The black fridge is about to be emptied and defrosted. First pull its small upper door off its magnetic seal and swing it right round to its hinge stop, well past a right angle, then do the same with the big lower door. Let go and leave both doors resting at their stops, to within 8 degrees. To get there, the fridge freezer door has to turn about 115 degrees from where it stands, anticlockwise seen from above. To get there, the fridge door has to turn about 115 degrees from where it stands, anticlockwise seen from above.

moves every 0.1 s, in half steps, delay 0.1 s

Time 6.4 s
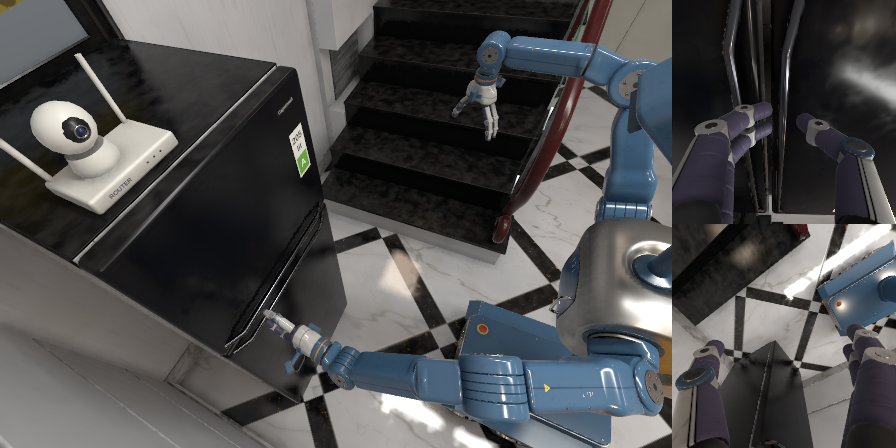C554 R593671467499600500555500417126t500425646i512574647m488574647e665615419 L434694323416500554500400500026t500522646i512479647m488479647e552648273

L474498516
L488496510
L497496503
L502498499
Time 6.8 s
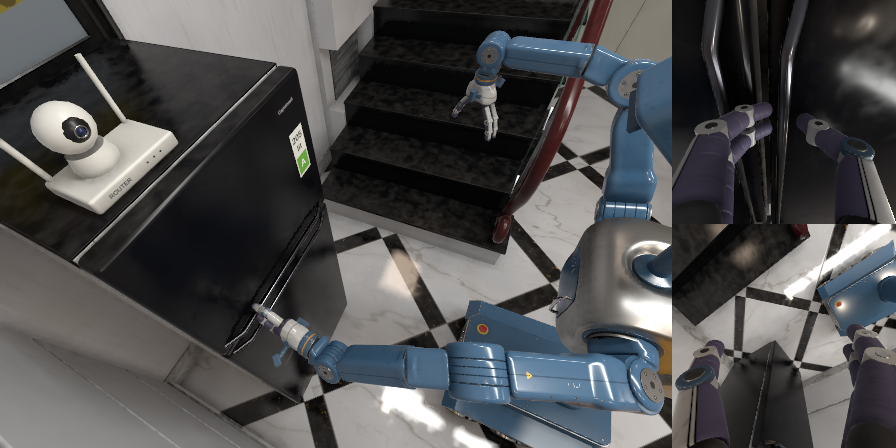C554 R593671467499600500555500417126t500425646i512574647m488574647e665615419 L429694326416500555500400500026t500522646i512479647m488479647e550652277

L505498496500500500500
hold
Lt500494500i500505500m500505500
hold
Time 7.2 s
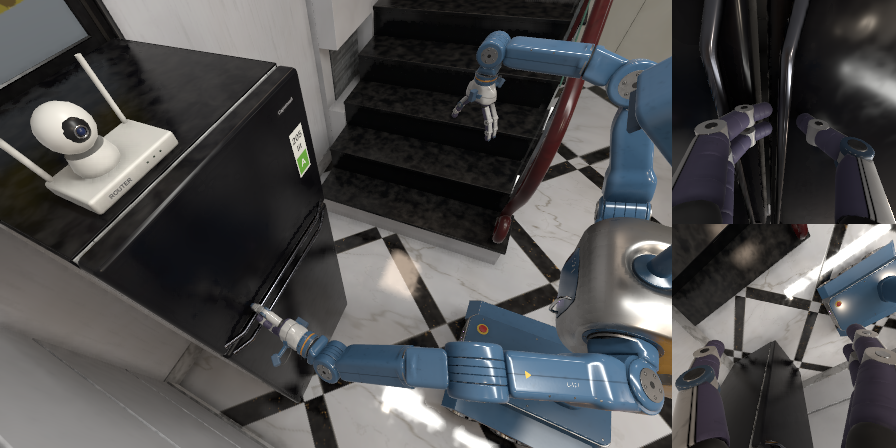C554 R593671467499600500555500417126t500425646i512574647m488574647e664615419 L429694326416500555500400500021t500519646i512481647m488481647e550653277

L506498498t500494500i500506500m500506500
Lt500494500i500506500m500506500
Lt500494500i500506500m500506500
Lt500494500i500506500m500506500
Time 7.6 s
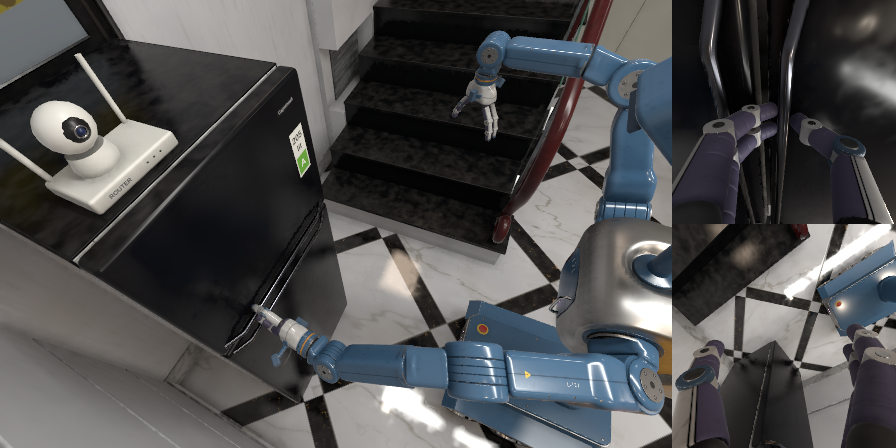C554 R593671467499600500555500417126t500425646i512574647m488574647e664615419 L429694326416500555500400500010t500514646i512487647m488486647e550653277

Lt500497499i500502499m500502499
Lt500488494i500508496m500509496
Lt500479488i500516492m500516492
Lt500474485i500521490m500522490
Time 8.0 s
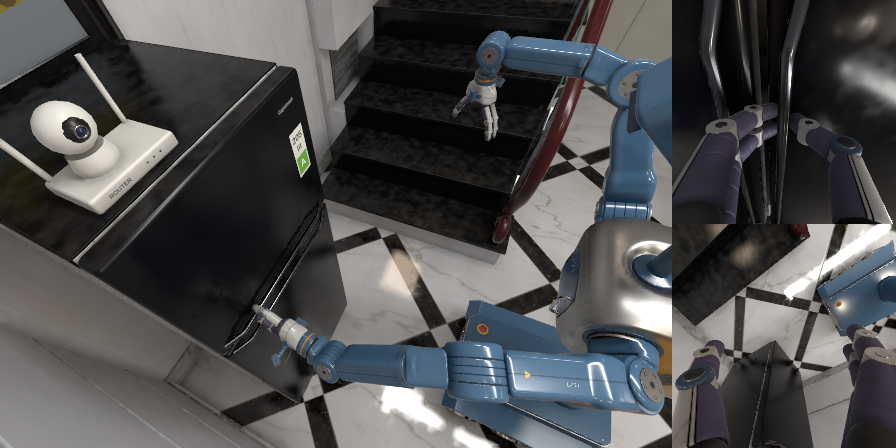C554 R593671467499600500555500417126t500425646i512574647m488574647e664615419 L428694326416500555500400500007t500512645i512488647m488487647e550653277

Lm500521490
Lm500521490
hold
hold
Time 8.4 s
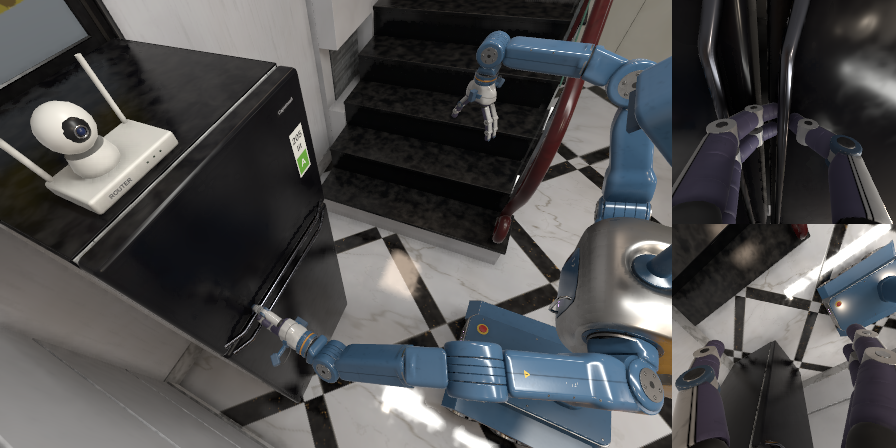C554 R593671467499600500555500417126t500425646i512574647m488574647e664615419 L428694326416500555500400500006t500511645i512489646m488488647e550653277

L518498490
L525498487500498500500
L531498485
L540498483500498500500
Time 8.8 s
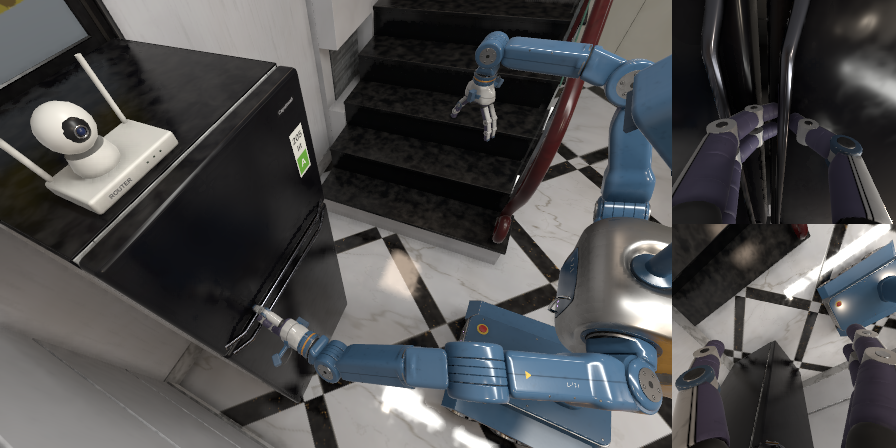C554 R592671468500600500555500417126t500425646i512574647m488574647e664615419 L430694326416500554500400500006t500512646i512489647m488488647e551651276

L552498478500498500500
L563496477500498500500
L571498476
L575498478
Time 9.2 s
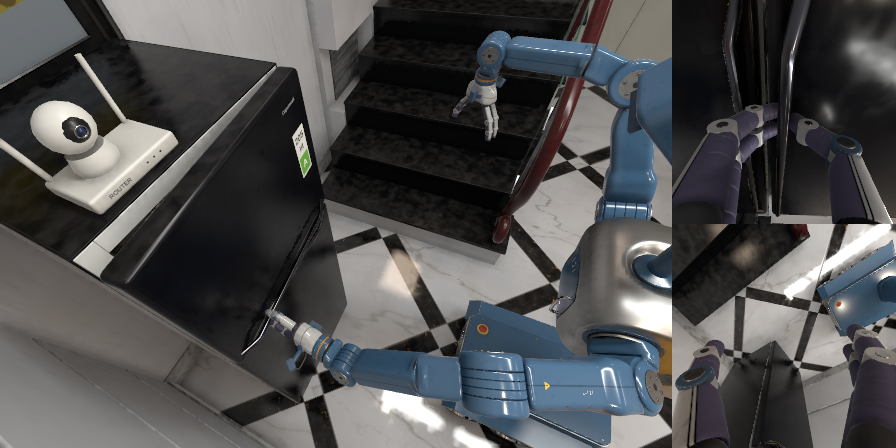C554 R594671467499600500555500417126t500425646i512574647m488574647e665615419 L441694322415500553500400500005t500511645i512490646m488488647e555643269

L580498481
L589498482i500518492
L591496488
L590496491t500474485i500516493
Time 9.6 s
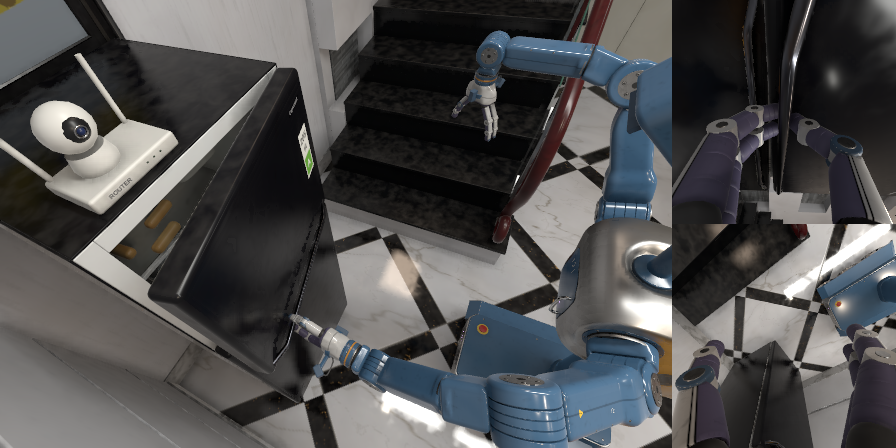C554 R593671467499600500555500417126t500425646i512574647m488574647e664615419 L461694318415501552499400500006t500512646i512490645m488488647e562636256

L583496494
L576496498t500480490i500512496m500516493
L561496499t500493497i500504499m500505498
L547496500t500501500i500499501m500499500
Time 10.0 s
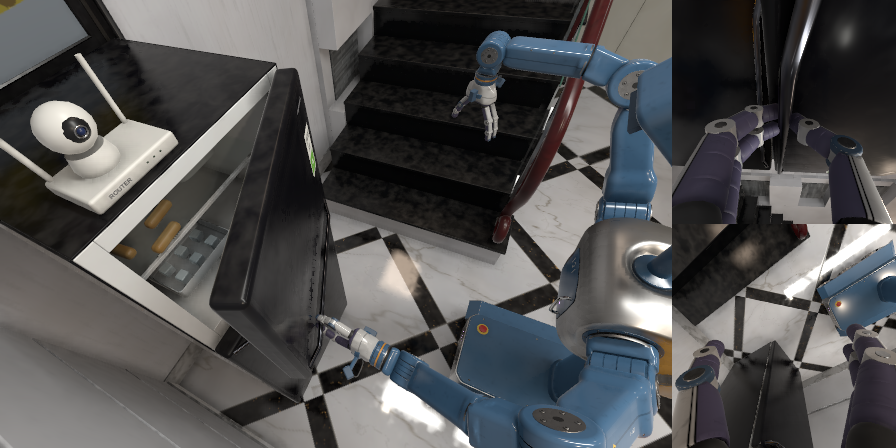C554 R593671467499600500555500417126t500425646i512574647m488574647e664615419 L474694318415501552499400500006t500513646i512490644m488488647e568635246

L527496498t500503500i500497501m500496500
Lt500504500i500495501m500495500
Lt500509499i500489501m500491500
Lt500507499i500488501m500493500
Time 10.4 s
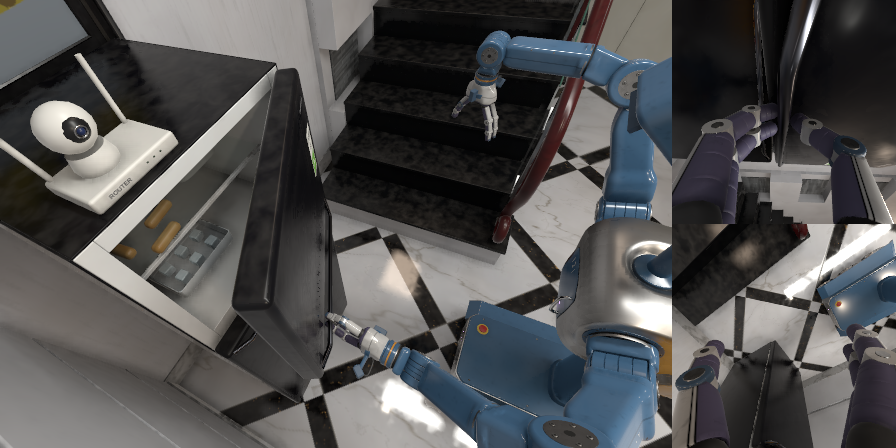C554 R593671467499600500555500417126t500425646i512574647m488574647e664615419 L477694319415500553500400500017t500518646i512485645m488483647e569636244

Li500488501m500496500
Lt500501500i500492501
Li500500501
L502498490i500504500
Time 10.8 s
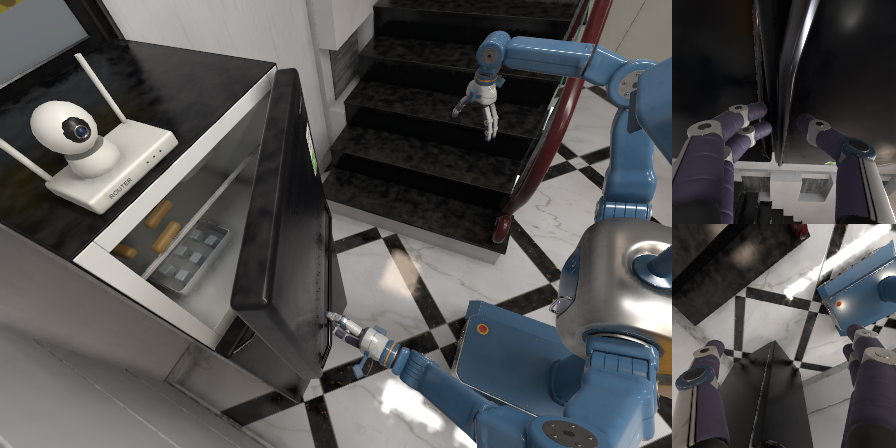C554 R593671467499600500555500417126t500425646i512574647m488574647e664615419 L477694319415500553500400500029t500522645i512474647m488479647e568636243

Li500505500
hold
hold
hold
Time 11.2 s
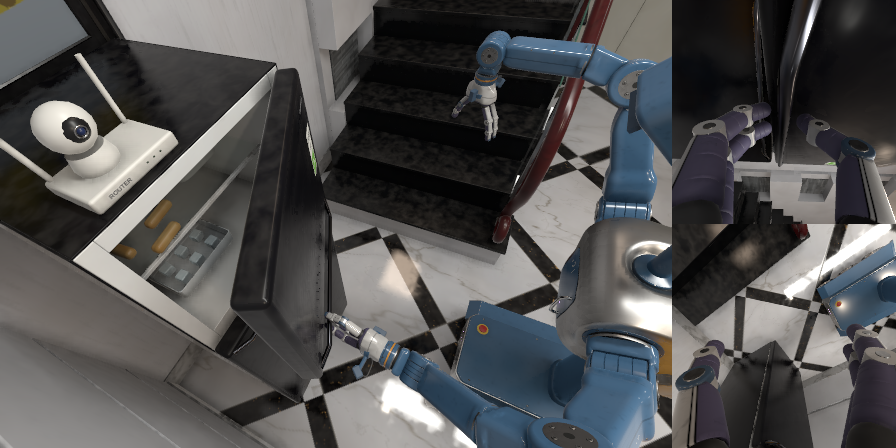C554 R593671467499600500555500417126t500425646i512574647m488574647e664615419 L477694318415500553500400500027t500522645i512479647m488479647e569636243

L520498486501500502500
L537502475503500503500
L544520462505498506500
L538542451507498505500
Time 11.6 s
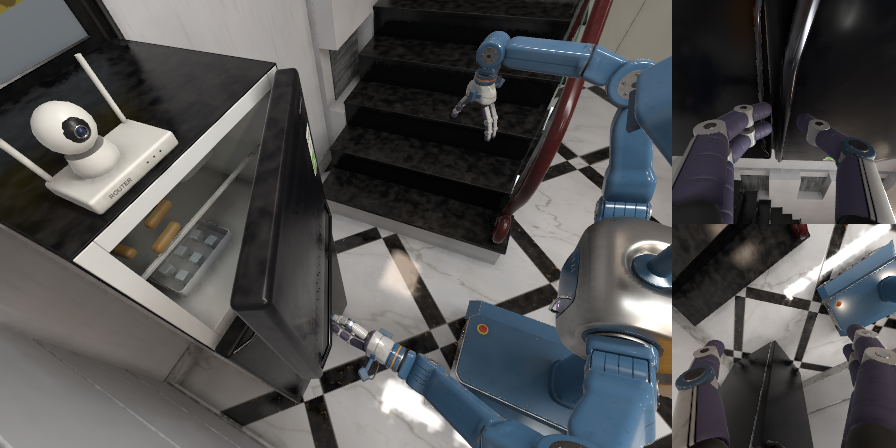C554 R593671467499600500555500417126t500425646i512574647m488574647e664615419 L482696315415497553502400498026t500522645i512479647m488479647e570642234

L519558441507496505500
L496562431505496503500
L475560422504496502500
L459548415503496503500
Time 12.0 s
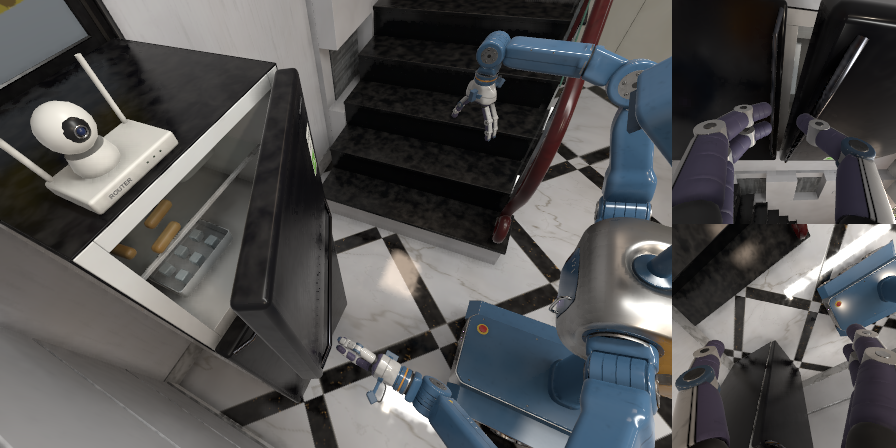C554 R593671467499600500555500417126t500425646i512574647m488574647e664615419 L481709303414492551505400493026t500522645i512479647m488479647e570659222

L446534412503500503500
L436522415
L428502422500504500500
L423484431497508500500
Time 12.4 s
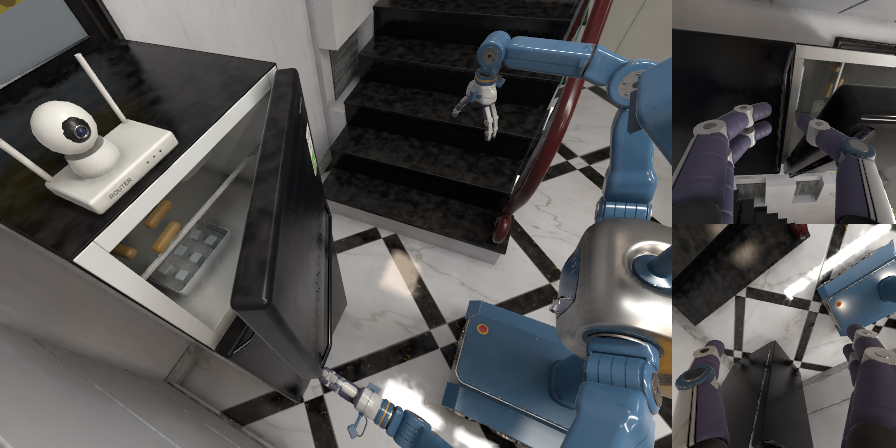C554 R593671467499600500555500417126t500425646i512574647m488574647e665615419 L467716287415489552507401492026t500522645i512479647m488479647e567664223

L421462448497512500500
L427446467497514500500
L444430494497520500500
L461420516494524499500
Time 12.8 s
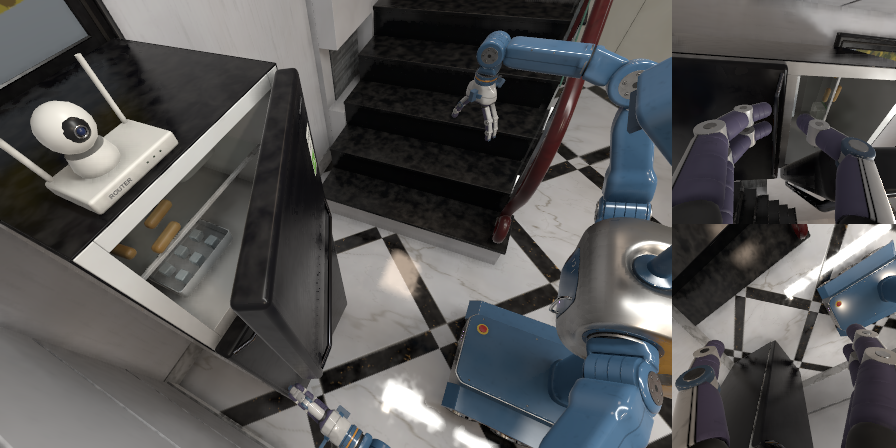C554 R593671467499600500555500417126t500425646i512574647m488574647e665615419 L450706281423490563507400493026t500522645i512479647m488479647e561660232

L484418528493528501500
L504418533494532502500
L528424521495534504500
L546432506494534502500
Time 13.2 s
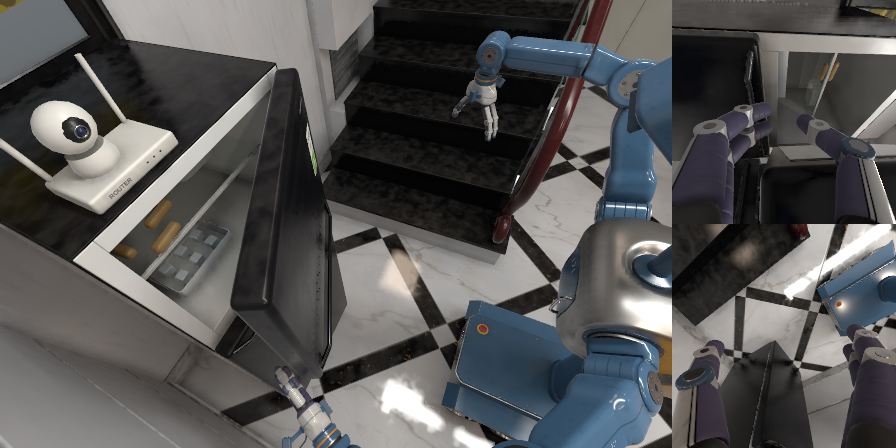C554 R593671467499600500555500417126t500425646i512574647m488574647e664615419 L451688289443493582508400497027t500522645i512479647m488478647e560655237

L566446498494534502500
L585456500496536501500
L599472504497538497500
L607484511498538494500
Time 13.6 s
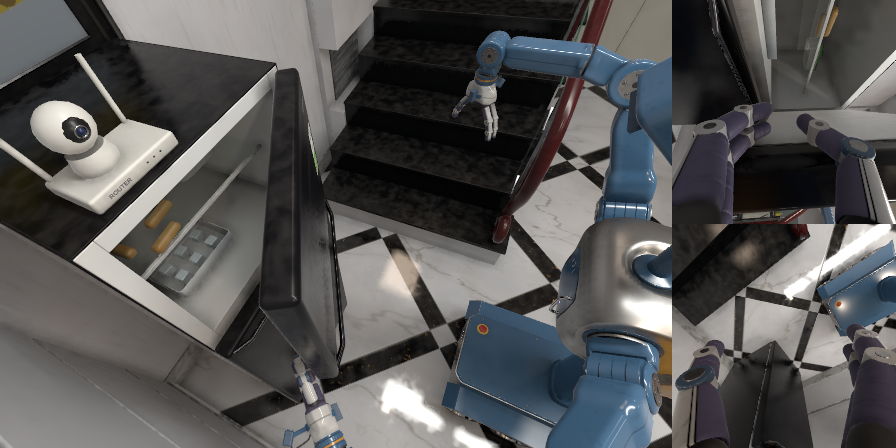C554 R593671467499600500555500417126t500425646i512574647m488574647e664615419 L466681291464495593507400498027t500522645i512479647m488478647e566653230

L609494520499534493500
L607498526502532493500
L604500539502530493500
L595502549501524494500
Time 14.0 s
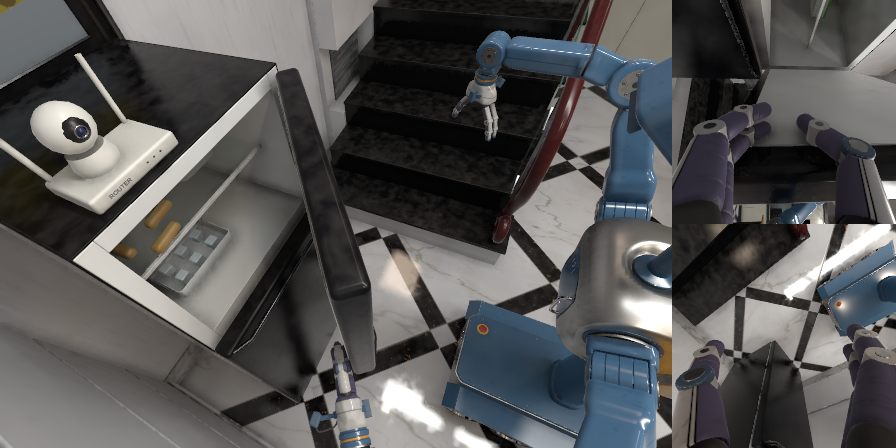C554 R593671467499600500555500417126t500425646i512574647m488574647e664615419 L487681298487496599502400496027t500522645i512479647m488479647e573655221

L589502559501522494500
L582502562499518496500
L577502566499516498500
L573502570499514498500
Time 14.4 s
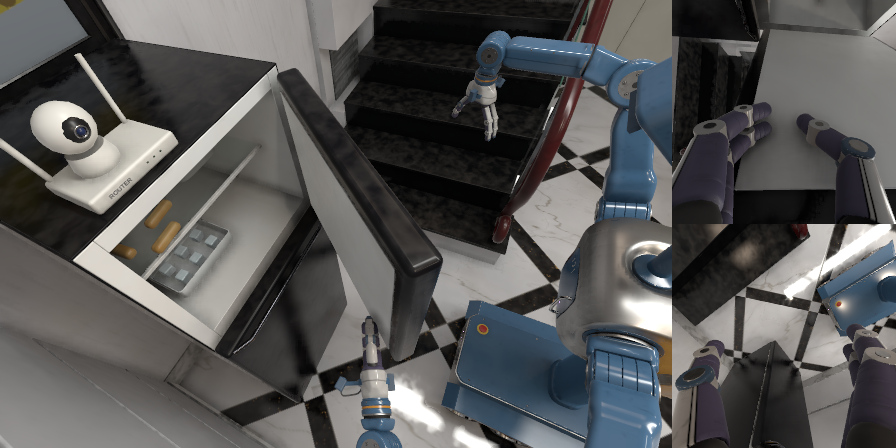C554 R593671467499600500555500417126t500425646i512574647m488574647e664615419 L504681313501496600500400496026t500522645i512479647m488479647e575653220

L571502574497510500500
L565500573496508498500
L558498571496506498500
L554498572497506500500
